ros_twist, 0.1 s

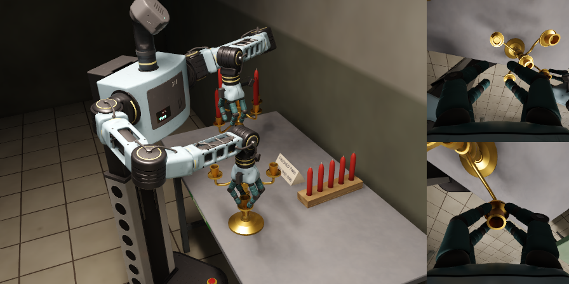R 450 -80 975, -1 0 -100, 100 2 -1, 19, tips 18 -17 131, 19 18 131, -19 19 131, -19 -19 131. L 302 117 1140, 0 0 -100, 89 -46 0, 28, tips 19 22 131, 19 -22 131, -19 -22 131, -19 22 131. Base. Camera 993 -1059 1828, -48 72 -50, 85 52 -7

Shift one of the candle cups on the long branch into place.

right_twist: {linear: {x: 0.000, y: 0.000, z: 0.000}, angular: {x: 0.00, y: 0.00, z: 0.00}}
right_gripper: {position: 0.011}
right_thumb: {thumb_x: 0.000, thumb_y: 0.012, thumb_z: 0.000}
right_index: {index_x: 0.000, index_y: -0.010, index_z: 0.000}
right_middle: {middle_x: 0.000, middle_y: -0.010, middle_z: 0.000}
right_ring: {ring_x: 0.000, ring_y: 0.000, ring_z: 0.000}
left_twist: {linear: {x: 0.000, y: 0.000, z: 0.000}, angular: {x: 0.00, y: 0.00, z: 0.00}}
left_gripper: {position: 0.028}
left_thumb: {thumb_x: 0.000, thumb_y: 0.000, thumb_z: 0.000}
left_index: {index_x: 0.000, index_y: 0.000, index_z: 0.000}
left_middle: {middle_x: 0.000, middle_y: 0.000, middle_z: 0.000}
left_ring: {ring_x: 0.000, ring_y: 0.000, ring_z: 0.000}
cmd_vel: {linear: {x: 0.000, y: 0.000}, angular: {z: 0.00}}
